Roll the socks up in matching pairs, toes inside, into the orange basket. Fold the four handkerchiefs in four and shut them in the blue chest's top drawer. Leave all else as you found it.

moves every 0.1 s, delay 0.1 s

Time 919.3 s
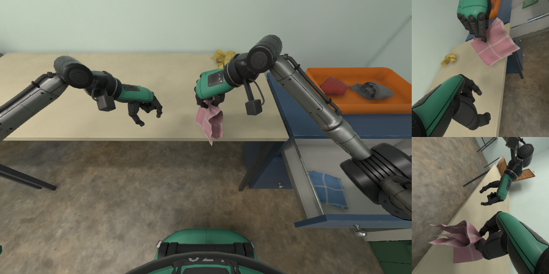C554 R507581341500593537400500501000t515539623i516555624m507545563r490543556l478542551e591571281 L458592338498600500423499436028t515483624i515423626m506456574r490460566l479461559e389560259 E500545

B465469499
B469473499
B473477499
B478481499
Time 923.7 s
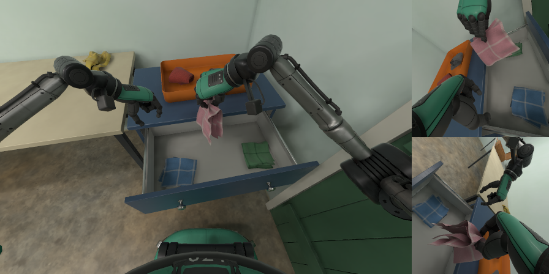C554 R507581341500593537400500501000t515539623i516555624m507545563r490543556l478542551e592571281 L458592338499600500423499436028t515483624i515423626m506456574r490460566l479461559e390559258 E500545

hold
hold
hold
hold
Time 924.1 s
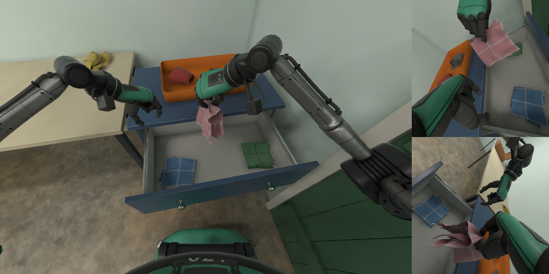C554 R507581341500593537400500501000t515539623i516555624m507545563r490543556l478542551e592571281 L458592338499600500423499436028t515483624i515423626m506456574r490460566l479461559e390559258 E500545

hold
hold
hold
hold
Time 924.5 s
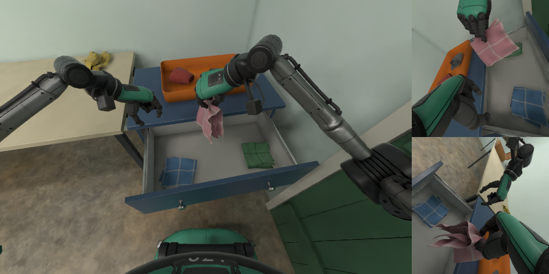C554 R507581341500593537400500501000t515539623i516555624m507545563r490543556l478542551e592571281 L458592338499600500423499436028t515483624i515423626m506456574r490460566l479461559e390559258 E500545

hold
hold
hold
R508506501500498499500
R516512503500495497500
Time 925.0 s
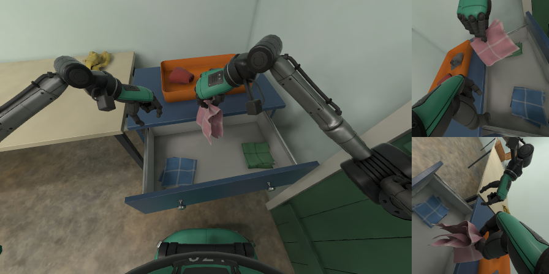C554 R507581341500593537400500501000t515539623i516555624m507545563r490543556l478542551e592571281 L458592338499600500423499436028t515483624i515423626m506456574r490460566l479461559e390559258 E500545

R520515504500494496500
R519515503500494496500
R519515503501494496500
R519515503501494496500
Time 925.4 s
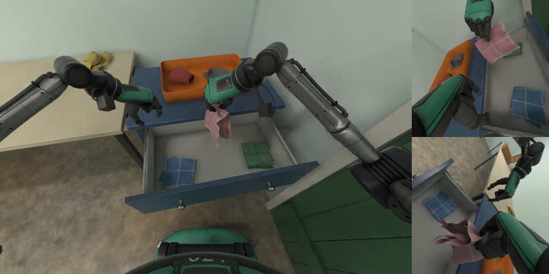C554 R514587342502593538400505493000t515539623i516555624m507545563r490543556l478542551e595571278 L458592338499600500423499436028t515483624i515423626m506456574r490460566l479461559e390559258 E500545

R519515504500494496500
R519515503500495497500
R520515504500495496500
R518515503500495496500
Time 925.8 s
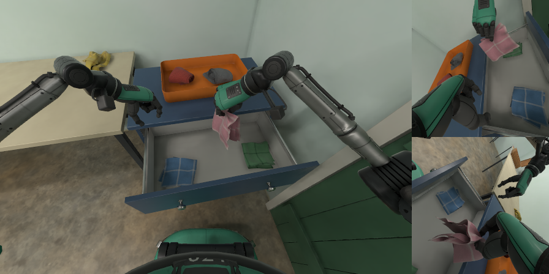C554 R521593344504592539402510485000t515539623i516555624m507545563r490543556l478542551e599571276 L458592338499600500423499436028t515483624i515423626m506456574r490460566l479461559e390559258 E500545

R513518503501496495500
R508521502501498494500
R505522502501500494500
R504522502501500494500
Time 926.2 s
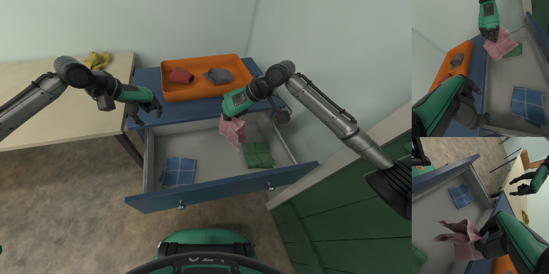C554 R528601345508591540404518479000t515539623i516555624m507545563r490543556l478542551e601571274 L458592338499600500423499436028t515483624i515423626m506456574r490460566l479461559e390559258 E500545

R504523501502500494500
R505522501502500493500
R505522501501500493500
R505522502501500494500t501509497i501491497
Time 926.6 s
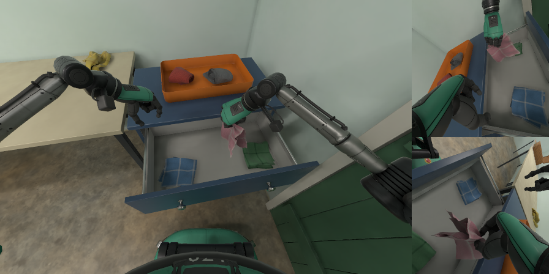C554 R530611346517589542406527480000t515539623i516555624m507545563r490543556l478542551e600573273 L458592338499600500423499436028t515483624i515423626m506456574r490460566l479461559e390559258 E500545

R505523502501500494500t501508498i501493498
R505523502502500494500
R504522501502500494500t501509497i501492497
R504521501501500494500
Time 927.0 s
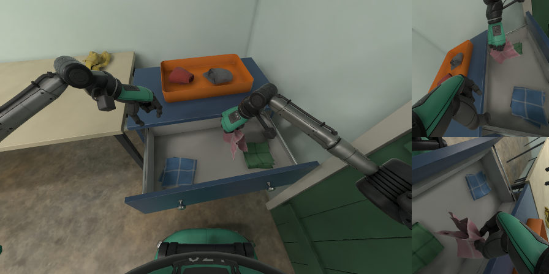C554 R533621347524587543409535480000t515539623i516555624m507545563r490543556l478542551e598574273 L458592338499600500423499436028t515483624i515423626m506456574r490460566l479461559e390559258 E500545

R502517505501500495500
R500512509501500497500
R499509510501500498500
R499509510501500498500
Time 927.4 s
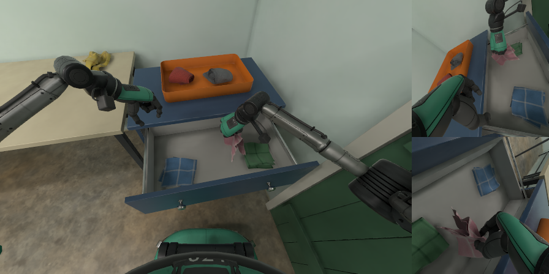C554 R534628350530584544411542481000t515539623i516555624m507545563r490543556l478542551e595576274 L458592338498600500423499436028t515483624i515423626m506456574r490460566l479461559e390559258 E500545

R499509510501500497500
R499509510
R499509510501500498500
R499509510501500498500
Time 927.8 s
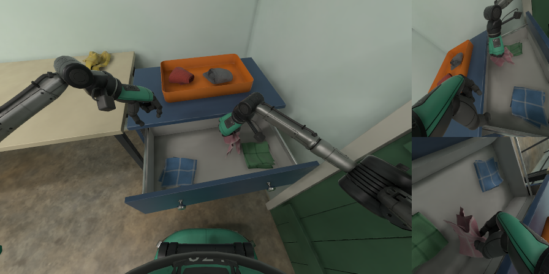C554 R533632354533583545413545482000t515539623i516555624m507545563r490543556l478542551e591576277 L458592338498600500423499436028t515483624i515423626m506456574r490460566l479461559e390559258 E500545

R500505506
hold
hold
hold
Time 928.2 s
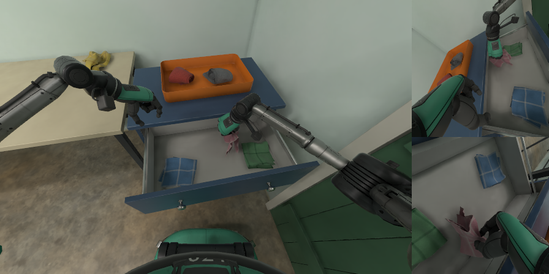C554 R533635357535582546414547482000t515539623i516555624m507545563r490543556l478542551e589576278 L458592338499600500423499436028t515483624i515423626m506456574r490460566l479461559e390559258 E500545

hold
hold
hold
hold
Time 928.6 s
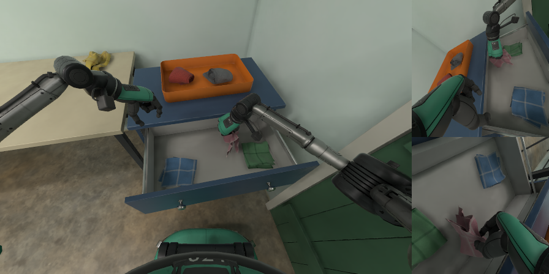C554 R533635357535582546413547482000t515539623i516555624m507545563r490543556l478542551e589576278 L458592338499600500423499436028t515483624i515423626m506456574r490460566l479461559e390559258 E500545

hold
hold
hold
hold
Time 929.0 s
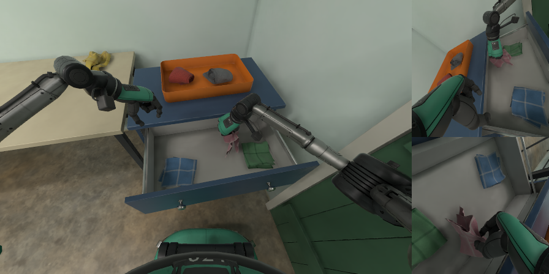C554 R533635357535582546413547482000t515539623i516555624m507545563r490543556l478542551e589576278 L458592338499600500423499436028t515483624i515423626m506456574r490460566l479461559e390559258 E500545

hold
R500499500500503503500
R501499499500506507500
R502499498501508509500
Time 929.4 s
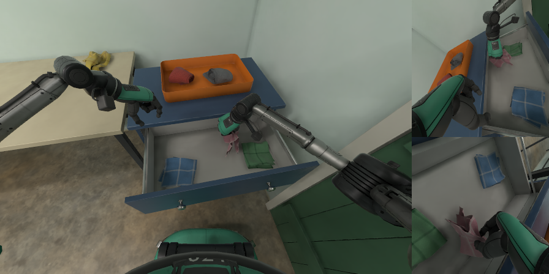C554 R533634357534582545413545483000t515539623i516555624m507545563r490543556l478542551e589577278 L458592338499600500423499436028t515483624i515423626m506456574r490460566l479461559e390559258 E500545

R502499497501509509500
R501498498501509509500
R501499498501508509500
R501499498501508509500
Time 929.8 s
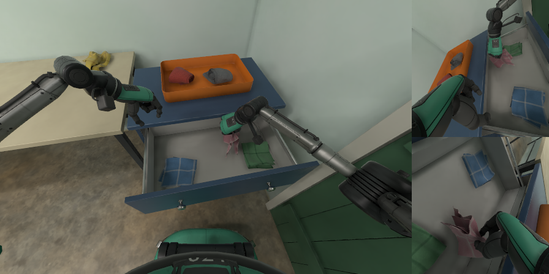C554 R534634356529586542406534495000t515539623i516555624m507545563r490543556l478542551e593578274 L458592338499600500423499436028t515483624i515423626m506456574r490460566l479461559e390559258 E500545

R502499498501508509500
R502498498501508509500
R501498498501508509500
R502499498501508508500
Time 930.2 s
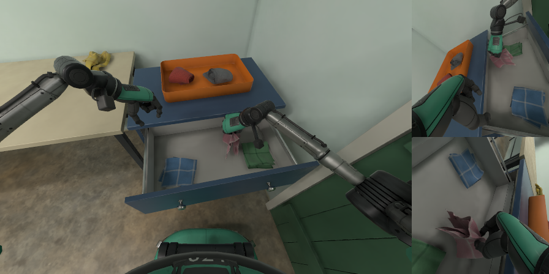C554 R534634355522589540402521507000t515539623i516555624m507545563r490543556l478542551e596580269 L458592338499600500423499436028t515483624i515423626m506456574r490460566l479461559e390559258 E500545

R501499497501508508500
R501499498
R501500499500502502500
hold
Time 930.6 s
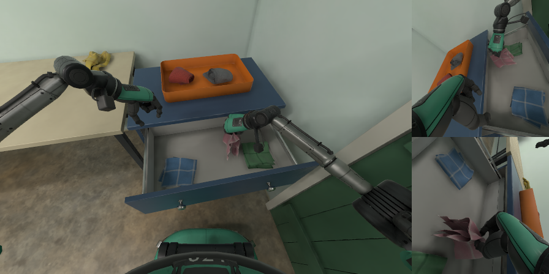C554 R534634354516591539402510517000t515539623i516555624m507545563r490543556l478542551e598582265 L458592338499600500423499436028t515483624i515423626m506456574r490460566l479461559e390559258 E500545

R500500500
hold
hold
hold
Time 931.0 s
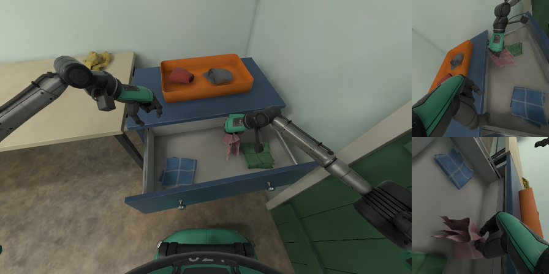C554 R534634354516591539402510517000t515539623i516555624m507545563r490543556l478542551e598582265 L458592338499600500423499436028t515483624i515423626m506456574r490460566l479461559e390559258 E500545

hold
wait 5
R503501501500497500500
R507503502499495501500
R509504502499494502500
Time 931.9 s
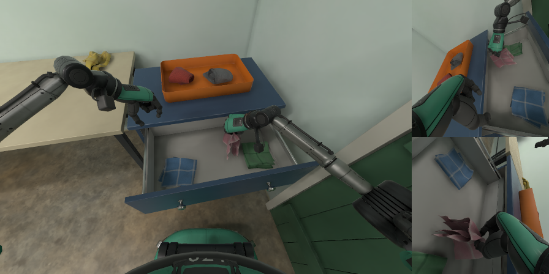C554 R535634354515591539402510516000t515539623i516555624m507545563r490543556l478542551e598582265 L458592338499600500423499436028t515483624i515423626m506456574r490460566l479461559e390559258 E500545

R509503502499494502500
R509503503499494501500
R507503502499494501500
R500505500
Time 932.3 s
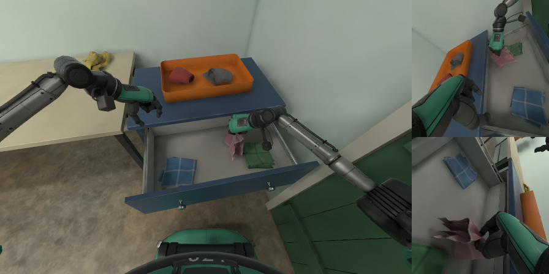C554 R538635355510592539401508508000t515539623i516555624m507545563r490543556l478542551e599580266 L458592338499600500423499436028t515483624i515423626m506456574r490460566l479461559e390559258 E500545

R493505499500499499500
R490506498
R490505497501500498500
R490505497
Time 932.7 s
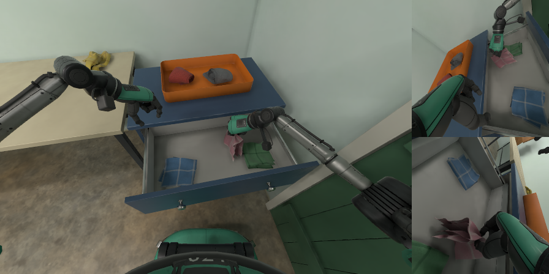C554 R536638355509592539400508503000t515539623i516555624m507545563r490543556l478542551e597581267 L458592338499600500423499436028t515483624i515423626m506456574r490460566l479461559e390559258 E500545

R489505497501500499500
R489505497500500498500
R489504498500500497500
R489503498501500496500
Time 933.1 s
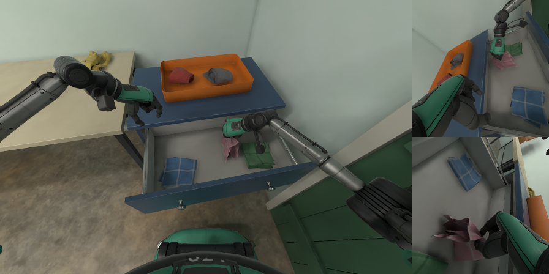C554 R532640354511591539401511504000t515539623i516555624m507545563r490543556l478542551e595582267 L458592338498600500423499436028t515483624i515423626m506456574r490460566l479461559e390559258 E500545

R488503497501500496500
R488503497501500497500
R489503498501500497500
R489504498501500496500
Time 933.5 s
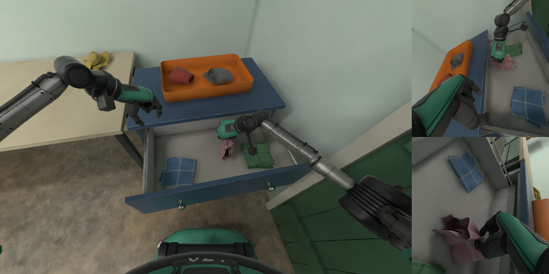C554 R527641353516590540401516504000t515539623i516555624m507545563r490543556l478542551e592583268 L458592338499600500423499436028t515483624i515423626m506456574r490460566l479461559e390559258 E500545

R490503498501500496500
R493502498
R497500499
hold
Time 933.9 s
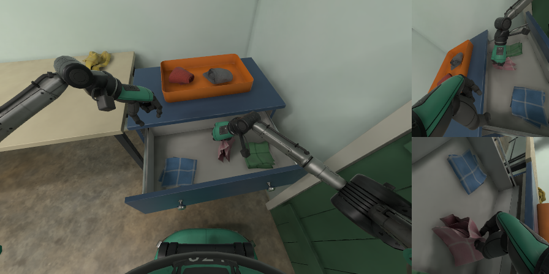C554 R524643352520589542402520504000t515539623i516555624m507545563r490543556l478542551e589584269 L458592338499600500423499436028t515483624i515423626m506456574r490460566l479461559e390559258 E500545

hold
hold
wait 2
R497502499500499498500
R493505498500499495500
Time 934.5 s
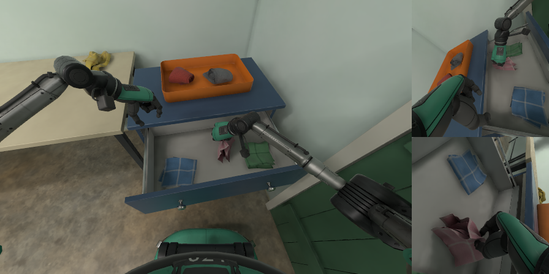C554 R523643352520589542402520504000t515539623i516555624m507545563r490543556l478542551e589584269 L458592338499600500423499436028t515483624i515423626m506456574r490460566l479461559e390559258 E500545

R491506498501499494500
R491505498501499494500
R492505498501498494500
R491505498501498494500
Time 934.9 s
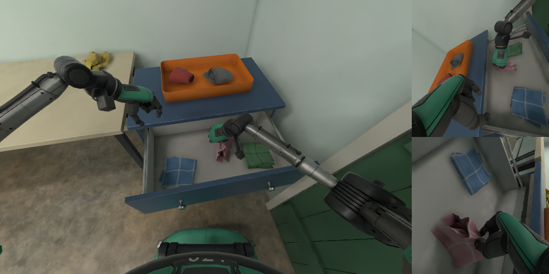C554 R521645352525587543404527503000t515539623i516555624m507545563r490543556l478542551e586585271 L458592338499600500423499436028t515483624i515423626m506456574r490460566l479461559e390559258 E500545

R492506498500499494500
R491505498500499495500
R491506499501499494500
R491507498501499493500
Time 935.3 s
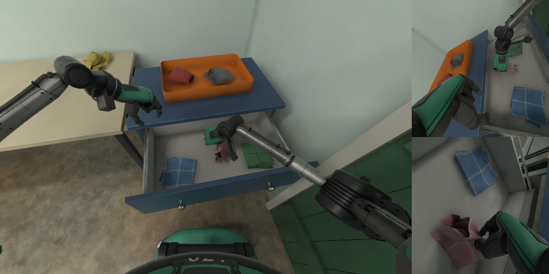C554 R517647351533584544407536501000t515539623i516555624m507545563r490543556l478542551e581585273 L458592338498600500423499436028t515483624i515423626m506456574r490460566l479461559e390559258 E500545

R491507498501499493500
R490506498501498493500
R491506498501499493500
R491507498501499493500
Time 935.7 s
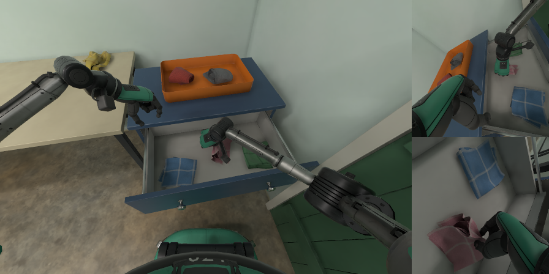C554 R514650351540579546411545500000t515539623i516555624m507545563r490543556l478542551e575585275 L458592338498600500423499436028t515483624i515423626m506456574r490460566l479461559e390559258 E500545

R491507498501499493500
R491506498501499493500
R495503498501499496500
R498501499
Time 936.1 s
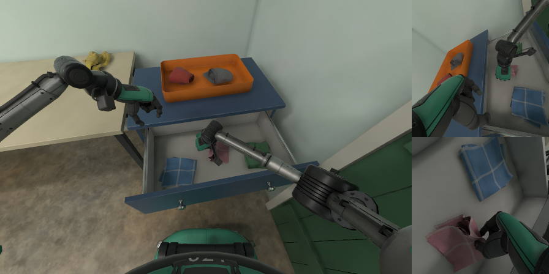C554 R510653350548574547416554500000t515539623i516555624m507545563r490543556l478542551e569585276 L458592338498600500423499436028t515483624i515423626m506456574r490460566l479461559e390559258 E500545

hold
hold
hold
R496502500500500498500
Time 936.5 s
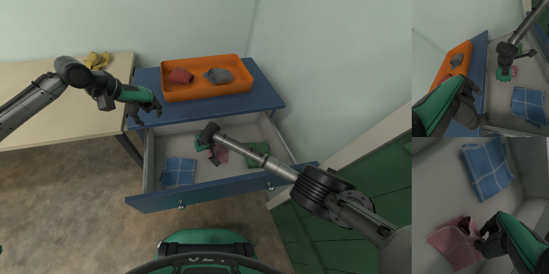C554 R510654350548573548416555500000t515539623i516555624m507545563r490543556l478542551e568586276 L458592338499600500423499436028t515483624i515423626m506456574r490460566l479461559e390559258 E500545

R493505499500499496500
R491506499500499495500
R492506499501499495500
R492506498501499495500
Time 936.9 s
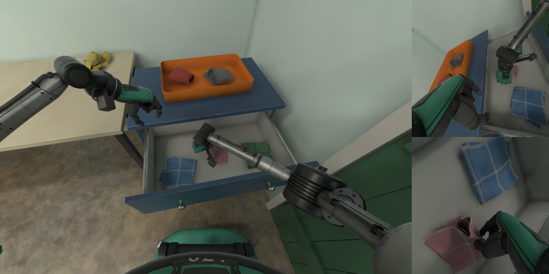C554 R507656350552571549420559499000t515539623i516555624m507545563r490543556l478542551e564585277 L458592338498600500423499436028t515483624i515423626m506456574r490460566l479461559e390559258 E500545

R492506498500499495500
R492507498500499495500
R492506498500499496500
R495503499
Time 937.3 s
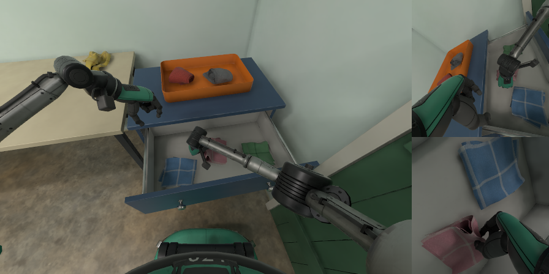C554 R504658349556566550424565498000t515539623i516555624m507545563r490543556l478542551e557585278 L458592338498600500423499436028t515483624i515423626m506456574r490460566l479461559e390559258 E500545

R499500500500500499500
R501500500
hold
hold
R499499500
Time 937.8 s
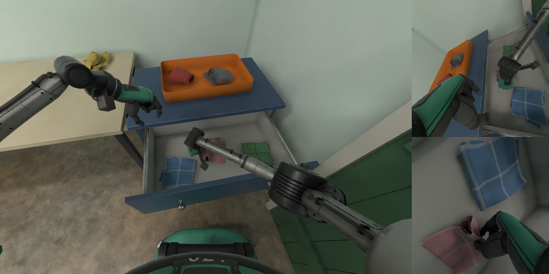C554 R503659349557566550425566498000t515539623i516555624m507545563r490543556l478542551e555584278 L458592338499600500423499436028t515483624i515423626m506456574r490460566l479461559e390559258 E500545

R498498500t501504499i501497499m500500502r500499502l500500501
R498498500t500495501i499505501m500499505r500498506l501499503
R498498499501500500500t500490501i499510501m499499509r500496507l501498507
R498498499t500489501i498510501m500499506r500498507l500499504
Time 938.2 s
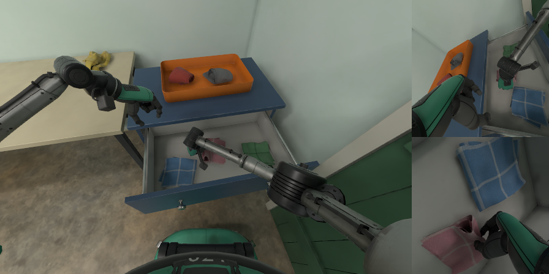C554 R502659349557566550425566498000t515538623i516556624m507544565r490542558l478541552e554584278 L458592338499600500423499436028t515483624i515423626m506456574r490460566l479461559e390559258 E500545

R498498500t500496501i499504501
R497498500t500494500i499505500m500500502l500500502
R496498499t500492500i500507500r500501502
R495499499i500507500m500500502
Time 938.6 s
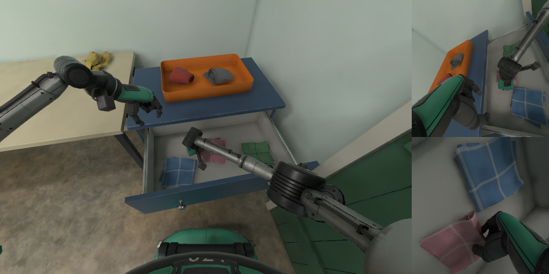C554 R501658349557565550425566499013t515527624i515566625m507543572r490540565l478540558e554584278 L458592338499600500423499436028t515483624i515423626m506456574r490460566l479461559e390559258 E500545

R495499499m500500502
R495498499l501499501
R495498499t500498500i500502500
R493498499500500501500t500498500i500502500e497496504
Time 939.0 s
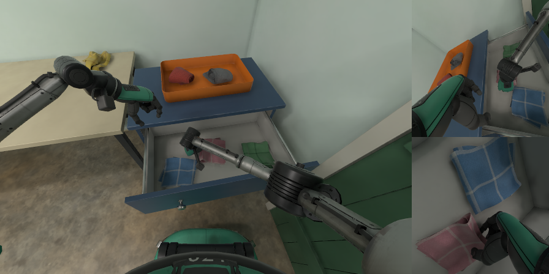C554 R499657348557565550425566499021t515521624i515572625m507543574r490541567l479539559e552584278 L458592338499600500423499436028t515483624i515423626m506456574r490460566l479461559e390559258 E500545

R492498499e497494505
R491497499500500501500e496495505
R491497499499500502500e496496504
R492498498e496496504
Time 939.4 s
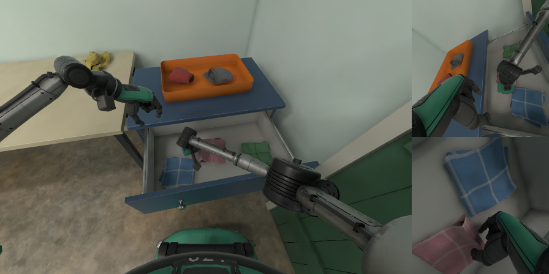C554 R496656348556566550424565498024t515520624i515574625m507543574r490541567l479539560e551582280 L458592338499600500423499436028t515483624i515423626m506456574r490460566l479461559e390559258 E500545

R492497499e496495504
R492497499500500501500e496495504
R492498498e497496503
R495498499500500501500e498497502
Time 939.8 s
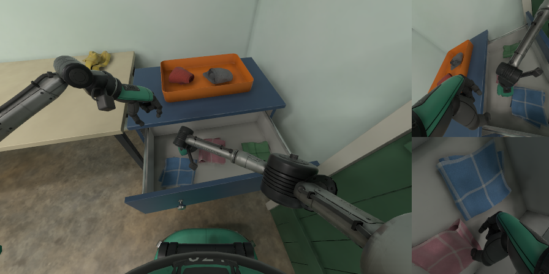C554 R492656347555567550423564498024t515520624i515574625m507543574r490541567l479539560e549580281 L458592338499600500423499436028t515483624i515423626m506456574r490460566l479461559e390560258 E500545

hold
hold
hold
R500490498500501503500
R500480497500502506500
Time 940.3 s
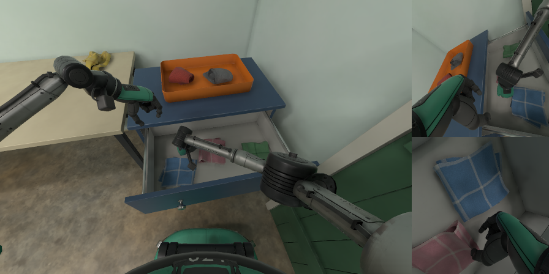C554 R491655347554568550423564498024t515520624i515574625m507543574r490541567l479539560e549579282 L458592338499600500423499436028t515483624i515423626m506456574r490460566l479461559e390559258 E500545

R500475496499502507500
R500475496499501506500
R500475496499501506500
R501475497499502506500
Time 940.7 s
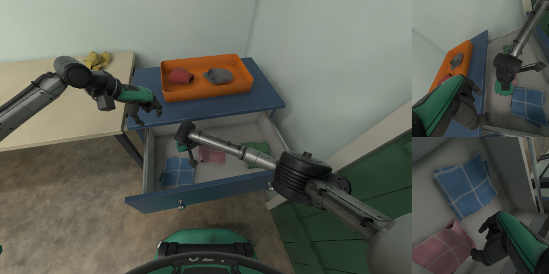C554 R491648345550572548418557499024t515520624i515574625m507543574r490541567l479539560e557580283 L458592338499600500423499436028t515483624i515423626m506456574r490460566l479461559e390559258 E500545

R507474496499503508500
R514471496499503511500
R518470495499504512500
R519470496499504511500
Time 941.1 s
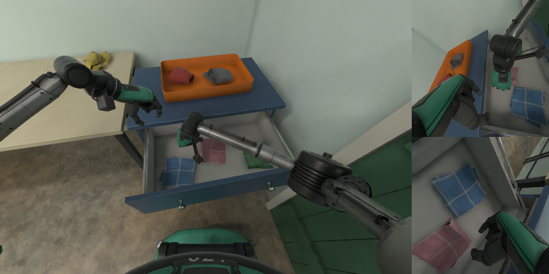C554 R494635343541579546411546501024t515520624i515574625m507543574r490541567l479539560e568580282 L458592338499600500423499436028t515483624i515423626m506456574r490460566l479461559e390559258 E500545

R518470495499504511500
R518470496499503512500
R518470496498503512500
R519471496498504511500
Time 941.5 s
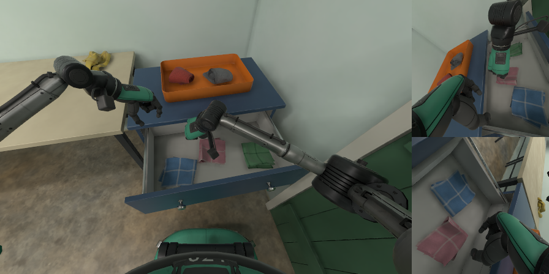C554 R501622341529585543405529505024t515520624i515574625m507543574r490541567l479539560e581580279 L458592338499600500423499436028t515483624i515423626m506456574r490460566l479461559e390559258 E500545

R521474497499504509500
R524477499499503508500
R525479499498502507500
R525479499498502507500
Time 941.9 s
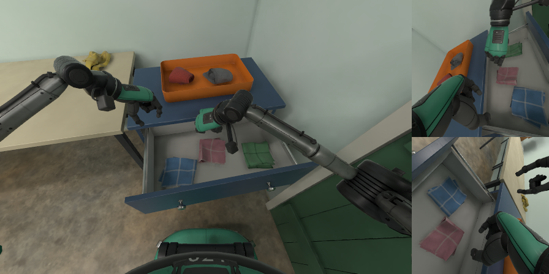C554 R509612340518590541402515509024t515520624i515574625m507543574r490541567l479539560e593578274 L458592338499600500423499436028t515483624i515423626m506456574r490460566l479461559e390559258 E500545

R525479499499503507500
R525479500499503507500
R525479500498502507500
R524481500498502506500
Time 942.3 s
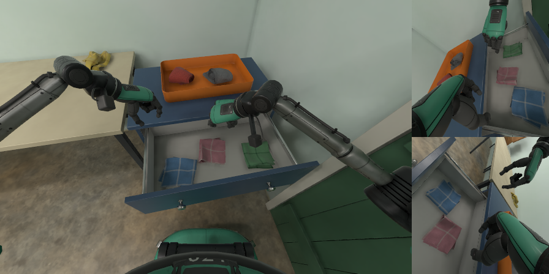C554 R520603340510592539401505513024t515520624i515574625m507543574r490541567l479539560e603574269 L458592338499600500423499436028t515483624i515423626m506456574r490460566l479461559e390559258 E500545

R515488499
R505496500500501501500
hold
R500500500
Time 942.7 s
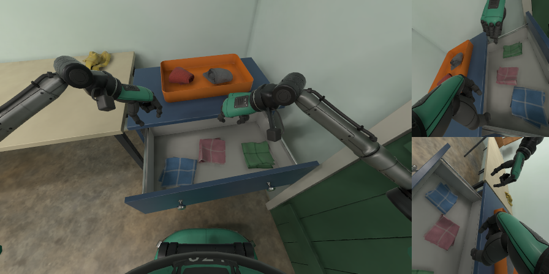C554 R526598339505593537401500514024t515520624i515574625m507543574r490541567l479539560e608572266 L458592338499600500423499436028t515483624i515423626m506456574r490460566l479461559e389559258 E500545

R500500500499501500500t500498500i500502500
R499504501497506501500t500492500i500508500
R498509501495511501500t500487500i500513500
R498513501493514501500t500483500i500516500
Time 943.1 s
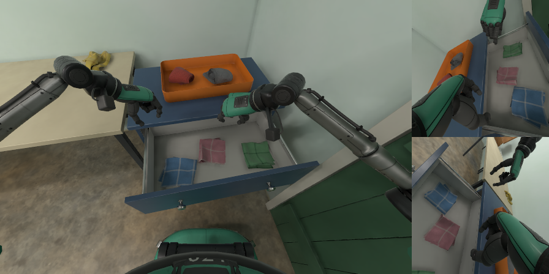C554 R526598340506593535402499518028t515517624i515577626m507543574r490541567l479539560e607572266 L458592338499600500423499436028t515483624i515423626m506456574r490460566l479461559e390559258 E500545

R497513502493515501500t500482500i500517500
R497512502493515501500t500483499i500516499
R498512501493515501500t501487498i501512498
R498512501493515501500
